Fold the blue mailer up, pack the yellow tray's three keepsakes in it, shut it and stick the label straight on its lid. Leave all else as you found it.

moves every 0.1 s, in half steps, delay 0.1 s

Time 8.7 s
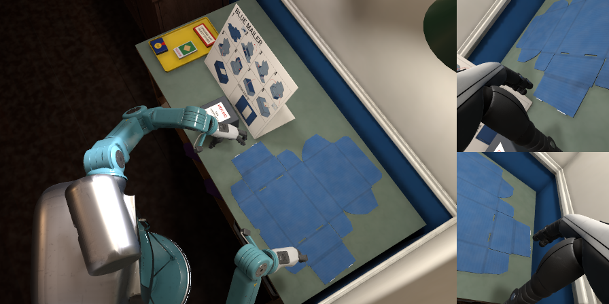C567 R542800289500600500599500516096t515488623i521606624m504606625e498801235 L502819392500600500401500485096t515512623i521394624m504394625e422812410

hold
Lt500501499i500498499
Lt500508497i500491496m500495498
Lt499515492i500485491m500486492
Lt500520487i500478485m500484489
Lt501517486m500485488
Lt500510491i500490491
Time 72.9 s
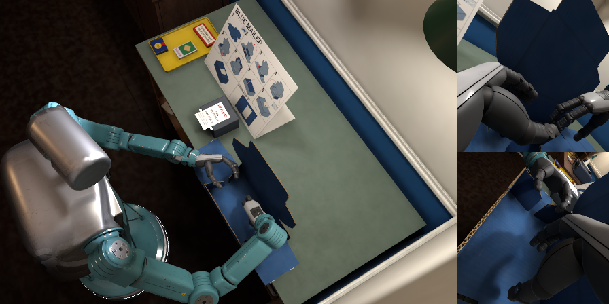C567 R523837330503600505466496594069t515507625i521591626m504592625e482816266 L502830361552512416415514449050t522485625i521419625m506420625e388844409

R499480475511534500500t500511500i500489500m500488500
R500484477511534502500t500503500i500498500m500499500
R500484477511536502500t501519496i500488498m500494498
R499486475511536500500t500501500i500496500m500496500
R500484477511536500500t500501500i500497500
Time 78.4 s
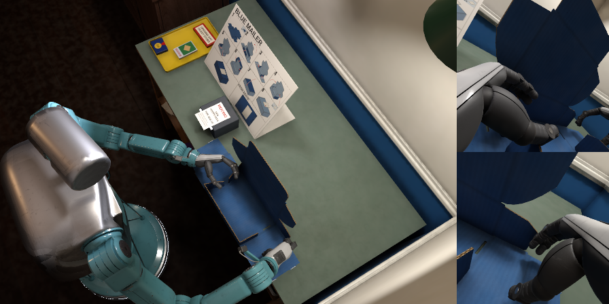C567 R546838303497596528590491542064t515507625i521586625m504586625e468824251 L502830361552512416415514449051t522486625i521419625m506420625e388844409

R601504541506510517500
R589508543505508513500
R571512546504506509500
R534512549504504511500
R496510551507504512500
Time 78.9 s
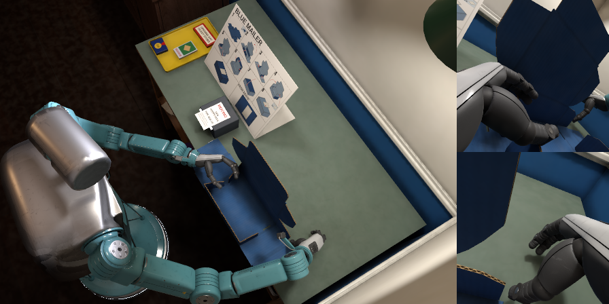C567 R570839313486593534595503533064t515507625i521586625m504586625e487811272 L502830361552512416415514449051t522486625i521419625m506420625e388844409

R471508526507506508500
R462504495510504503500
R452504475520504503500
R441506475529506504500
R436506488536508504500
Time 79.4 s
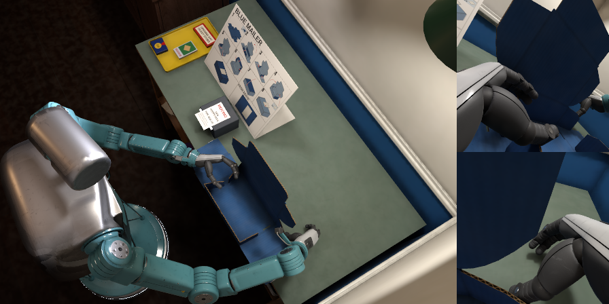C567 R562840318481588544596506529064t515507625i521586625m504586625e482817270 L502830361552512416415514449051t522486625i521419625m506420625e388844409

R437506503536506505500
R443508520536506505500
R452508536534506504500t500499499
R463508548531504503500t500498499
R478508554527502503500
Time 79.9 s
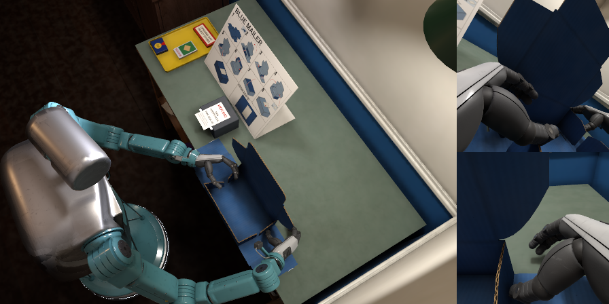C567 R546841320483569571597500523062t515509625i521586625m504586625e466832264 L502830361552512416415514449051t522486625i521419625m506420625e388844409

R493508554522502502500t501498500
R505508552520502503500
R514508542518502502500
R518506531515502501500
R514504520511502500500
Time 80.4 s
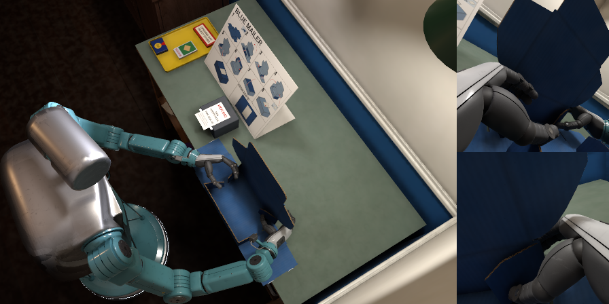C567 R545841334483552584598498521065t514506624i521586625m504586625e462838273 L502830361552512416415514449051t522486625i521419625m506420625e388844409

R511502511
R506504504503500501500t502502501
hold
R495500493496500500500
R487498482489500500500t501503500e491504488
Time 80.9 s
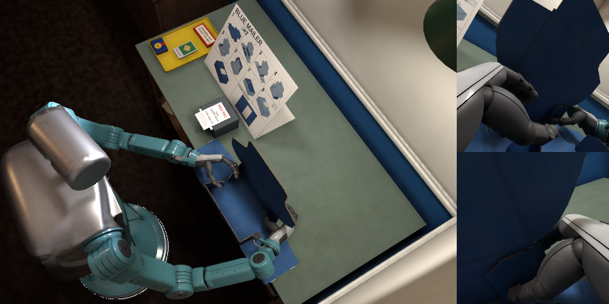C567 R547842337483547587598497521066t516505624i521586625m504586625e463838276 L502830361552512416415514449052t522486625i521419625m506419625e388844409

R485496465482498498500
R488494451478498498500t500502500
R499494442474498499500
R511496440476498499500t499500500
R506496442490508502500
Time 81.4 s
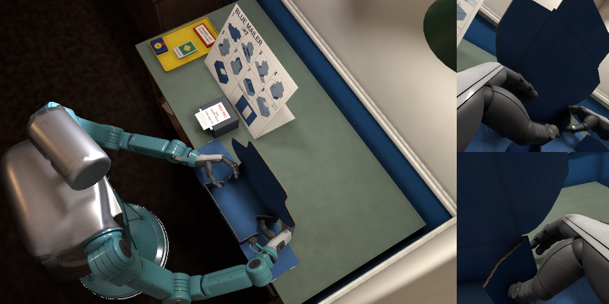C567 R544841326483561577598499522063t516508625i521586625m504586625e462836268 L502830361552512416415514449052t522486625i521419625m506419625e388844409

R489496442507520508500t499499500
R479496444517526511500
R477496447521528509500
R477496447521528509500
R480496448519526510500
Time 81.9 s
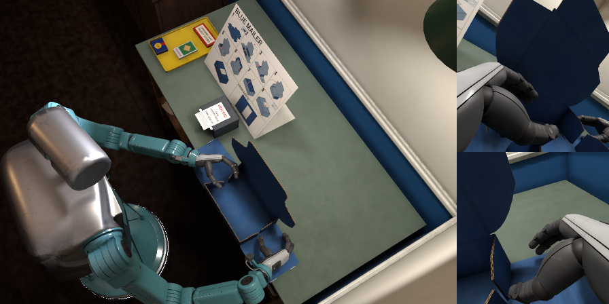C567 R541839311493556583600504505063t515508625i521586625m504586625e454839261 L502830361552512416415514449052t522486625i521419625m506419625e388844409

R487500466511516506500
R496502489503506503500
hold
hold
hold
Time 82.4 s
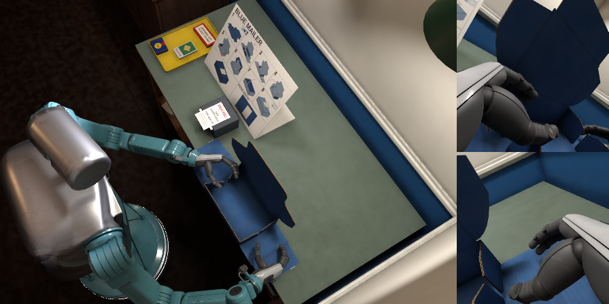C567 R539838304502548587599509493063t515508625i521586625m504586625e446841260 L502830361552512416415514449052t522486625i521419625m506419625e388844409

hold
R503502501
hold
R503502501
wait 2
R476508460508512503500t500501500i500497500m500498500
R452514418518522508500t500507500i500492500m500492500
R441516401521526509500t500511500i500488500m500488500
R441516403521528509500t500511500i500488500m500488500e416512500
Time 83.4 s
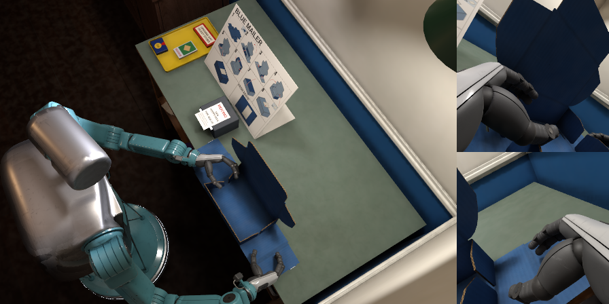C567 R534840295508543590598513486059t515509625i521583625m504584625e438843258 L502830361552512416415514449051t522486625i521419625m506420625e388844409

R440518405521528509500t500510500i500493500m500493500
R445526412519524510500t500503500i500495500m500495500
R469558446513516506500t500503500i500497500m500497500
R496586484507508502500t500503499i500498500m500499500e475502507
R519564516503502501500t501514497i500492498m500496499e498500501
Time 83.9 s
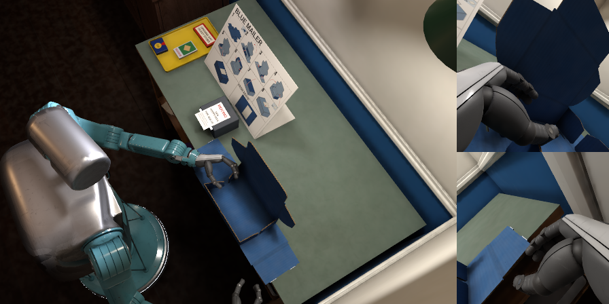C567 R521849272526528592591524467034t515521625i521570625m504570625e418845259 L502830361552512416415514449052t522486625i521419625m506419625e388844409

R531522531t500502500i500499500m500499500
R537500541t500509498i500494499m500496499
R536494538498500501500t499495501i500504501m500501500
R525466520489494500500i500503501
R513436506480488499500m500502501
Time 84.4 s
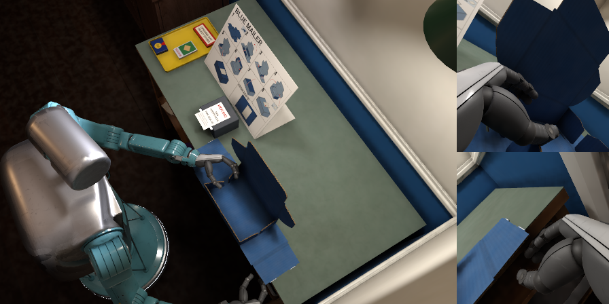C567 R528854280526528592591524467021t516530623i521565625m504567625e423846261 L502830361552512416415514449051t522486625i521419625m506420625e388844409

R503424503472484500500
R499426509469482497500
R496436512470480494500
R495448515471478492500
R496456517470478490500
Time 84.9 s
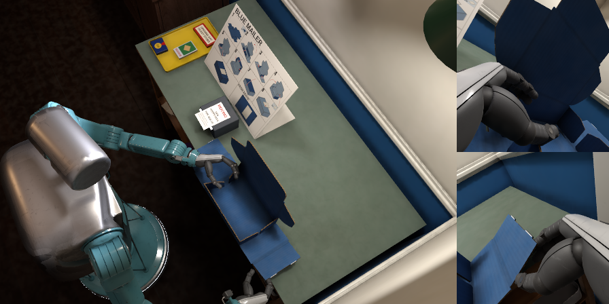C567 R528837282514550586596515475030t515524624i521569626m504569626e431839248 L502830361552512416415514449052t522486625i521419625m506420625e388844409

R496458519472476489500
R494464519473476487500
R493468520475476486500
R491472521475478486500i501500499
R491472521475478484500
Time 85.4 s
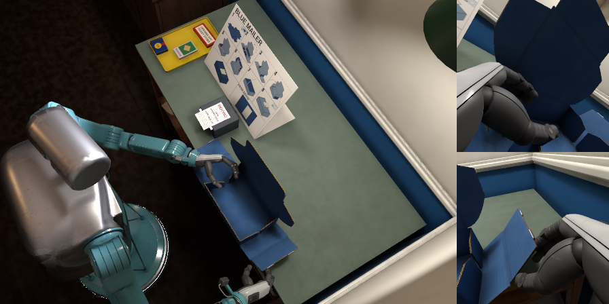C567 R526827286504570572600500495030t515524624i521569626m504569626e439832240 L502830361552512416415514449052t522486625i521419625m506419625e388844409

R490474523476478481500
R488476526478478481500
R487478528477478479500e514488492
R484476532477478479500e517488494
R478474554484472485500i500500501
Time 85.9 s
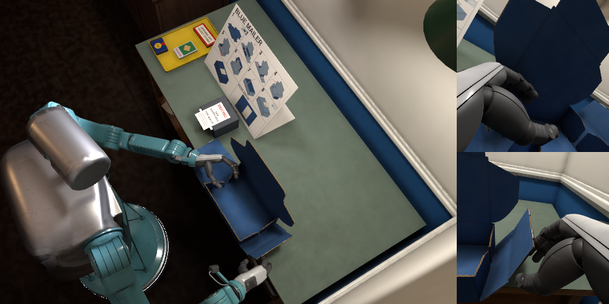C567 R523820291505584555597484517030t515524624i522569625m504569626e443827236 L502830361552512416415514449052t522486625i521419625m506419625e388844409

R475474574489466489500
R484482566493464492500i499500501
R497492544493464492500
R509500529493464492500
R511502524493464492500
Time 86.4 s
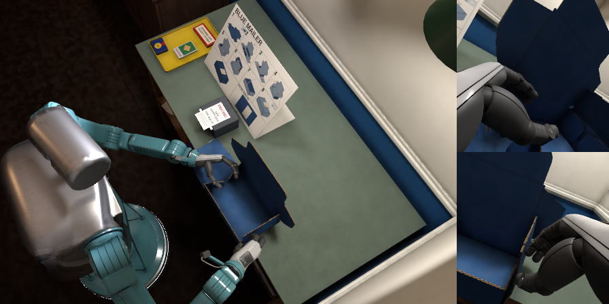C567 R518815305500589545585476547030t515524624i521569626m504569626e453820234 L502830361552512416415514449051t522486625i521419625m506420625e388844409

R510504520493464492500
R507508519492464490500
R503510520490464491500i501501500
R501512519491464493500
R503514518491464493500i501502500
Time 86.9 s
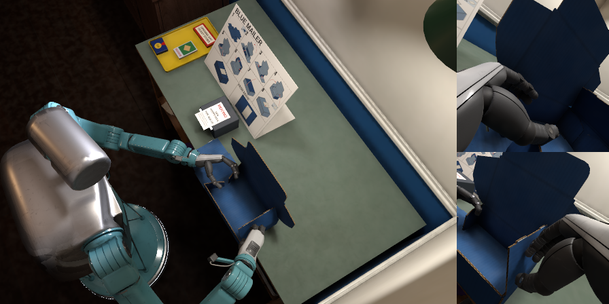C567 R519816311493593536562475574029t515524624i521568626m504569626e461814235 L502830361552512416415514449051t522486625i521419625m506420625e388844409

R503518518490464491500
R505522518492464490500
R507526512493464492500i500503500
R512530504491464493500
R516532498490464491500
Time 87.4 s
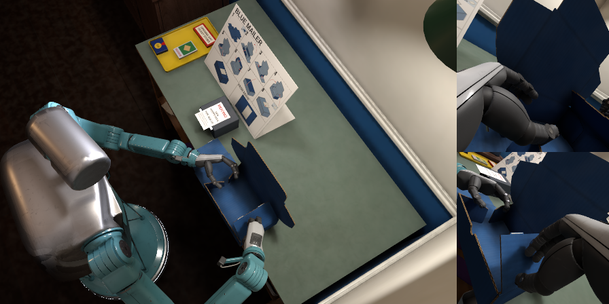C567 R520821314490596526532478592030t515524624i521569625m504569626e469811240 L502830361552512416415514449051t522486625i521419625m506420625e388844409

R517528500490466491500
R515522507490466491500
R512518510490464491500
R511518513488464492500i500499500
R511520513488464492500
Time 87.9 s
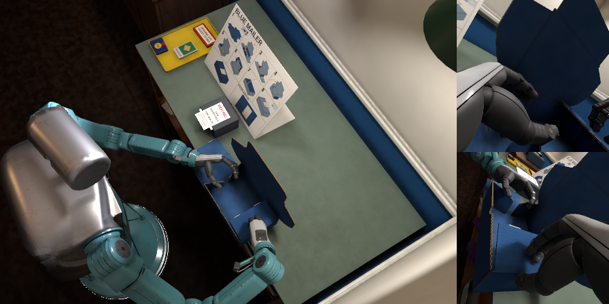C567 R523826315492598515497484599029t515524624i521571625m505567624e477810248 L502830361552512416415514449051t522486625i521419625m506420625e388844409

R509522514490466491500m499505502
R507522512491466493500i500499500
R507522508488464492500m499505502
R507526506488466492500
R506528504491470493500m500503502
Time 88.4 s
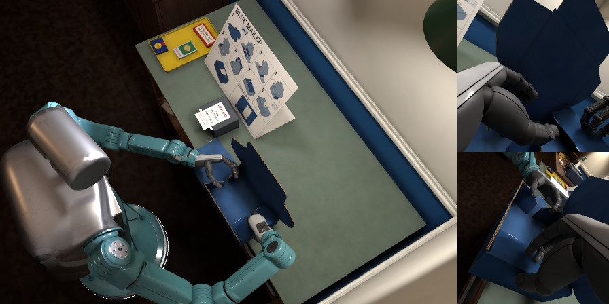C567 R525830317497600505463494593030t515524624i521569625m504569624e484808258 L502830361552512416415514449051t522486625i521419625m506420625e388844409

R505530502494482496500e508492510
R503530501e500494496
R503528497m500499500
R503528497m500498500
R505524496m500498500
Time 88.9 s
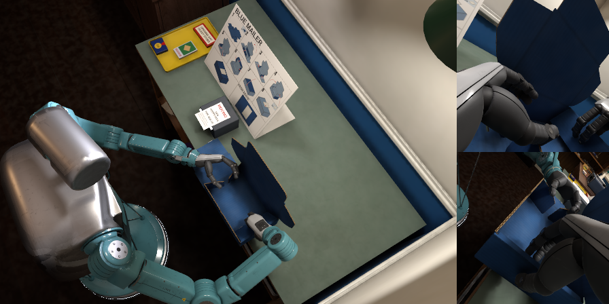C567 R526837318500600501450499586032t515524624i521570625m504572626e486807261 L502830361552512416415514449051t522486625i521419625m506420625e388844409

R505518496m500497499
hold
R502506499
Ri499499501m501498500
hold
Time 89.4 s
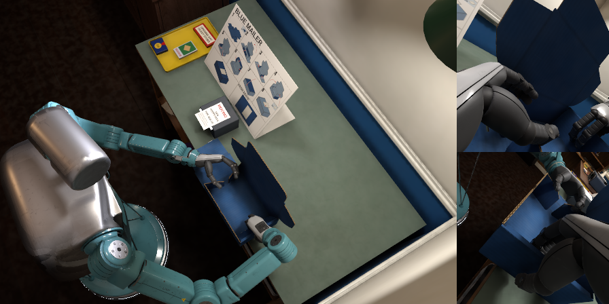C567 R526840317500600501450499587031t515524624i521570625m504570625e485808260 L502830361552512416415514449051t522486625i521419625m506420625e388844409

Rt500502500i499500500m500499500
Rt500504500i500500499
R504502499t500504500
R504500499497500499500t500504500
R504500499t500504500
R503500497t500504500i501500500
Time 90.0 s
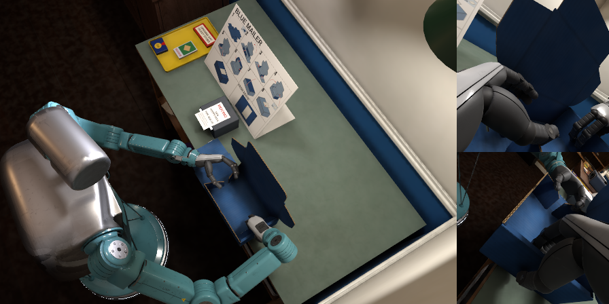C567 R526840317500600500450500587027t515528624i521571625m504570626e485808260 L502830361552512416415514449051t522486625i521419625m506420625e388844409

hold
R504500499t500503500m500499499
R504500499497500499500t500499500m500498499
R504500499t501513496i499490498m500493498
R503500497t503527489i499481495m500488496
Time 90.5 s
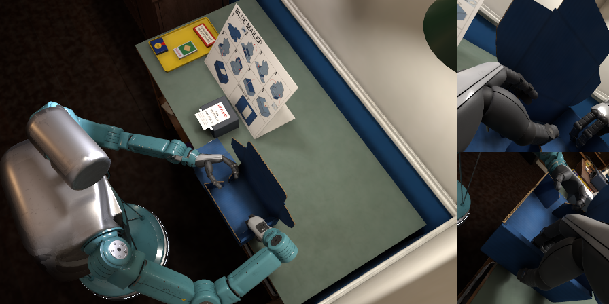C567 R527839317501600499450501587025t515532624i522571625m504572626e485807260 L502830361552512416415514449051t522486625i521419625m506420625e388844409

R503500497t505535482i499475491m501485494
R504498499m501486495
R504498499497500499500m501486495
Rt504531484
R503500501
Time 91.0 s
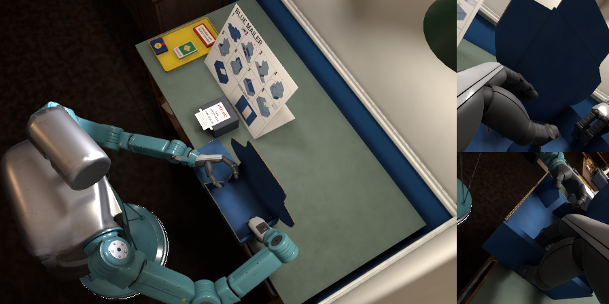C567 R527839316501600498451502587010t516539622i522563623m505565624e485807260 L502830361552512416415514449052t522486625i521419625m506420625e388844409

R501498502t503526487i498484494m500492498
hold
hold
Rt504528485i500481492m500490496
hold
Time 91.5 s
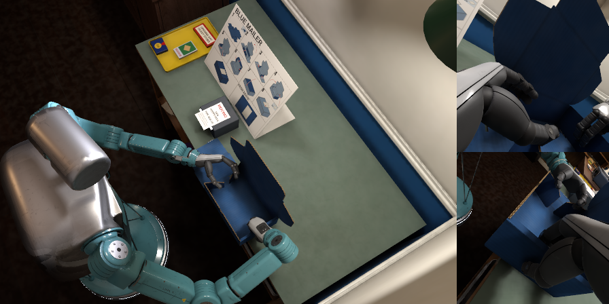C567 R527839315501600497450503587003t515543621i520561623m504562624e485807260 L502830361552512416415514449052t522486625i521419625m506419625e388844409

R501502502503500501500t504526487i499483494
R502504499514500510500t502521491i498487496m500493498
R503508497526500518500t502517493i498489497m500494499
R504512499533500519500t501514494i499490497m500495498
R504514499536500521500t501512495i500491497
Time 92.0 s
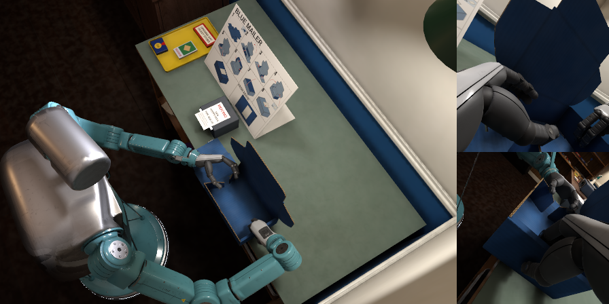C567 R528840315493599510451488586004t515542622i521561624m504562625e485808260 L502830361552512416415514449052t522486625i521419625m506419625e388844409

R504516499534500521500t501511496i500492497m500495498
R504522499531500520500t501509497i500493497m500496498
R501530502t501508497
R500538504501500502500t500506498i499493498
R498546505493500498500t501508497
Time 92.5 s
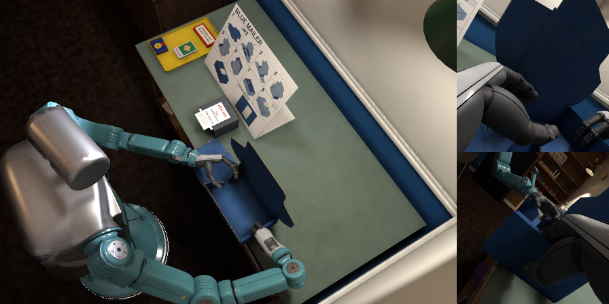C567 R528841315480592534454461580005t515543621i521563624m504563625e485810264 L501830361552512416415514449052t522486625i521419625m506419625e388843409

R498550505493500498500
R499546503
R499544503
R499540503497498503500t501508498m500496499
hold
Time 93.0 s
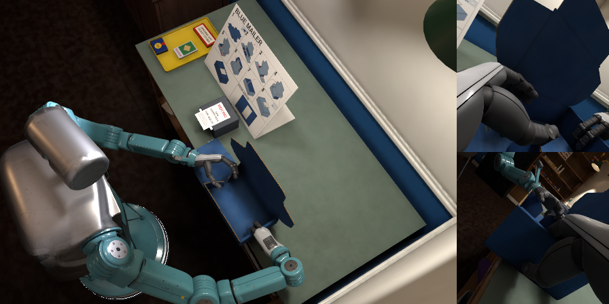C567 R528843315483594531454465581005t515543621i521563624m504563624e485810264 L501830361552512416415514449052t522486625i521419625m506419625e388843409

hold
R499522503505502507500t501507498i500494499m500498499 L503482501504500505500
R500508504508502510500t500503499i500498500m500499500 L504450500507498508500i500499500m499499501
R500496504510500509500t500500499i500501500m500501500 L509448495515498511500t496502500m499499501
R498482505508500505500t500499500i500503500m500502500 L509474490525498516500t499499500i500499500m500499500e533488492
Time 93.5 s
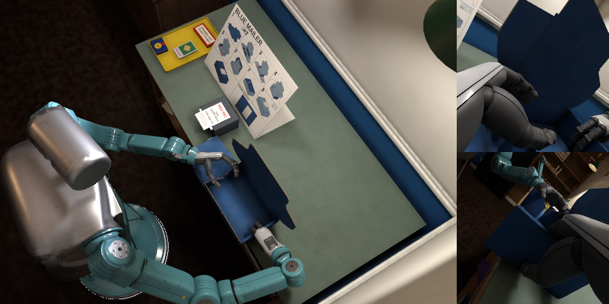C567 R528843315480593532455462581007t515540622i521562624m504562625e485811264 L502824361552518417415512449056t516490625i521419625m505419625e389844407

R496464501495506498500t500500499i500504500m500503500 L509490490529498519500i500499500e539480507
R497450497479512491500t500500499i500503500m500503500 L510496488529496521500e544474515
R496446495472514487500t500494500i500507500m500506500 L510496486529496521500e550466519
R499448496469516486500t500483502i500512501m500511501 L510496488531496520500e555460520
R499450496471516485500t500477502i500517501m500515501 L510498488531498520500e555460509
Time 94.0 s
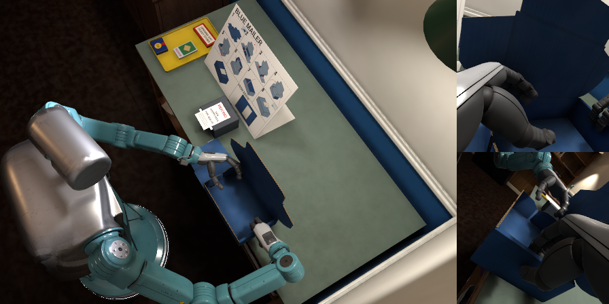C567 R528832315489597520460477589019t515535622i521570624m504568625e484808259 L504823358548549427414510450056t515489625i521418625m504418625e400838408

R498454494473518487500t500476502i500519501m500518501 L510498486530498523500e554460496
R502462493481526494500t500478501i500518500m500517500 L509498484530498523500e558452499
R503472492490532502500i500510500 L511498485529496521500e560442505
R503480492495536504500i500503500 L512498487529496521500e561436502
R503482490498538505500i500498500m501501500 L511498485531498520500e559432497
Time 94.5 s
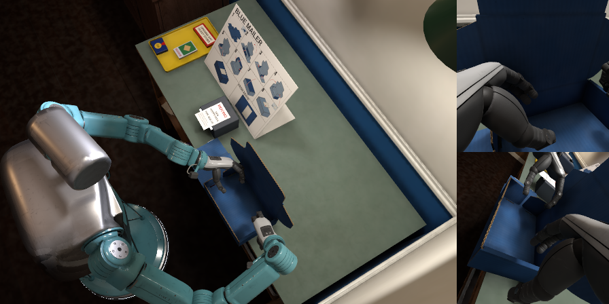C567 R528822312497600503482497598074t515504625i521594626m503591625e484802253 L507823355538575446414507450056t515489625i521418625m504418625e416826410

R503484490500538504500 L511498483531498520500e556428489
R503484492500536504500 L511498485529498521500e551426483
R503484490498536505500 L511500485530498523500e548426475
R505484490498536505500e489484472 L511500485529496521500e543424466
R505484492500538504500 L511500483529496521500e536426459
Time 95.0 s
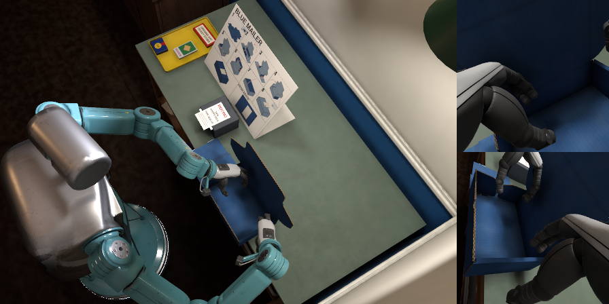C567 R529817310494600503517499599075t515502625i521592626m504592626e481800246 L509823352521593471414504450056t515489625i521418625m504418625e430806406

R505482490500538504500 L511504485529498521500e529430453
R510484488499536503500 L511534489524498517500e518452459
R518488485497536503500 L511568496517498511500e508476471
R521490481497538503500 L511588502508500505500e503492486
R522490479499538503500 L510592503e498510494
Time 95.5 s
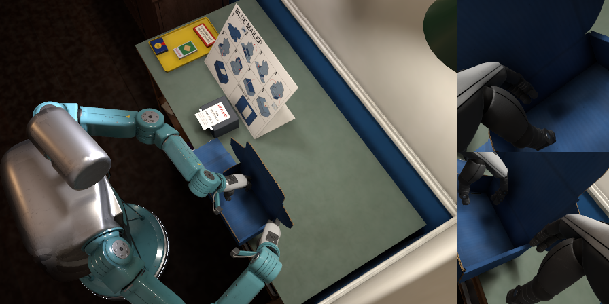C567 R532813306491600504550501587075t515502625i521592626m504592626e478796240 L511833350508599493415503448056t515489625i521418625m504418625e437792395

R524490478499536503500 L506576504e494522496
R524490480499536503500 L501554502e494522496
R524488480499538503500 L500528500
R530490482497536503500
R551494498496532506500
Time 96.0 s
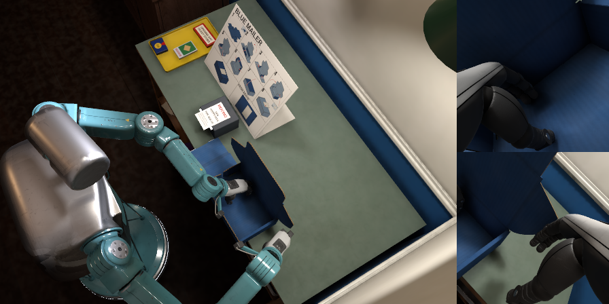C567 R538809301490599506577504564075t515502625i521592626m504592626e478793238 L512845350507599492414502449055t515488624i521418625m504418625e436794394

R569496519495526508500 L499524503
R573498541494514511500 Lt501501500
R559500559491504510500 Lm499500501
R512502566 Lm499499501
R467506560498498501500
